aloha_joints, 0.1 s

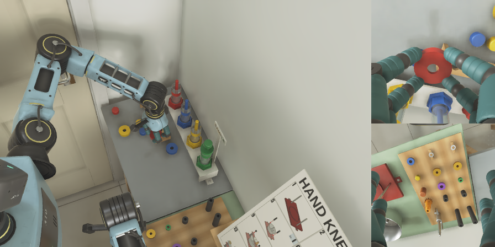R joints 92 13 -82 119 96 -97 17, 284 29 282, 0 0 -100, 0 100 0, 112, tips 19 -66 131, 19 66 131, -19 66 131, -19 -66 131. L joints 60 91 -79 112 -97 71 144, 374 428 123, 1 0 -100, -53 85 -1, 22, tips 19 19 130, 19 -20 130, -19 -18 131, -19 19 131. Torso joints 742. Base. Camera 359 -248 1308, 9 51 -85, 100 -8 5
[1.042, 1.586, -1.382, 1.957, -1.701, 1.242, 2.519, 0.20, 0.019, 0.019, 0.130, 0.019, -0.020, 0.130, -0.019, -0.018, 0.131, -0.019, 0.019, 0.131, 1.607, 0.224, -1.425, 2.082, 1.678, -1.687, 0.297, 1.00, 0.019, -0.066, 0.131, 0.019, 0.066, 0.131, -0.019, 0.066, 0.131, -0.019, -0.066, 0.131, 0.742, 0.000, 0.000, 0.000]

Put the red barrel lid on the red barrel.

[1.111, 1.590, -1.292, 1.837, -1.608, 1.390, 2.342, 0.07, 0.019, 0.012, 0.128, 0.019, -0.009, 0.127, -0.019, -0.007, 0.126, -0.019, 0.007, 0.127, 1.607, 0.224, -1.425, 2.082, 1.678, -1.687, 0.296, 1.00, 0.019, -0.066, 0.131, 0.019, 0.066, 0.131, -0.019, 0.066, 0.131, -0.019, -0.066, 0.131, 0.742, 0.000, 0.000, 0.000]
